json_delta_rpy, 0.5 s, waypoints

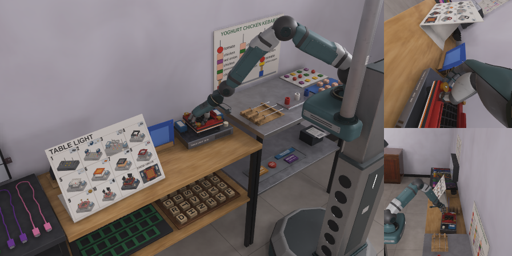R 500 475 119, 31 -8 -95, 35 94 3, 25, tips 13 28 124, 24 67 126, 6 69 125. Base. Camera -707 1292 1033, 71 -45 -54, -56 -83 -3

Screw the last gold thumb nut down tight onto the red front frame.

{"arm": {"position": {"x": -0.6, "y": -0.8, "z": 0.4}, "rotation": {"roll": 3.5, "pitch": 9.0, "yaw": -11.0}, "grip": 0.19, "thumb": {"thumb_x": 2.5, "thumb_y": 4.9, "thumb_z": 0.2}, "index": {"index_x": -0.6, "index_y": -1.0, "index_z": -0.1}, "middle": {"middle_x": 0.5, "middle_y": -0.3, "middle_z": 0.3}}, "base": {"forward": -0.1, "left": 0.0, "turn_left": 0.0}}
